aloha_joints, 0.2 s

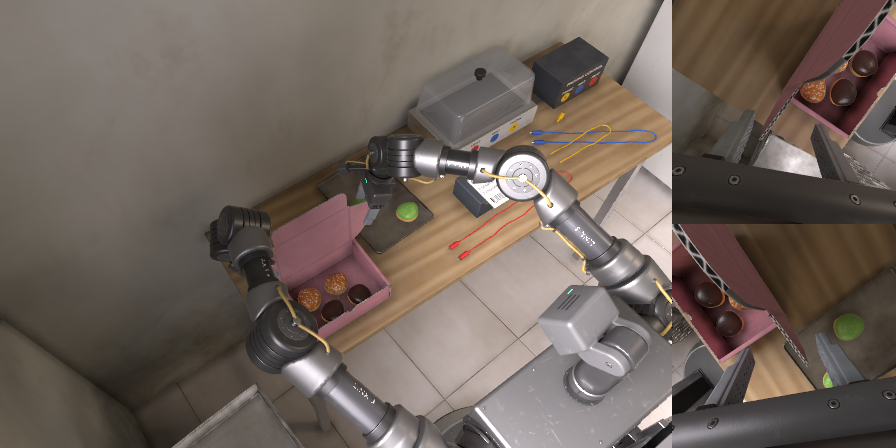R joints 119 -8 -129 51 -51 49 -84, 672 11 216, 11 25 -96, 92 -39 0, 69. L joints 117 22 -126 51 -73 46 -129, 680 305 215, 9 -26 -96, -94 -33 0, 64. Torso joints 652. Base. Camera 28 462 1362, 47 -27 -84, -56 -82 -6
[2.050, 0.388, -2.204, 0.890, -1.273, 0.803, -2.260, 0.58, 2.073, -0.140, -2.252, 0.886, -0.895, 0.862, -1.467, 0.63, 0.652, 0.000, 0.000, 0.000]

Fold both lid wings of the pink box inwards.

[2.050, 0.461, -2.086, 1.027, -1.278, 0.646, -2.048, 0.29, 2.075, -0.122, -2.176, 0.954, -0.957, 0.747, -1.333, 0.30, 0.653, 0.000, 0.000, 0.000]
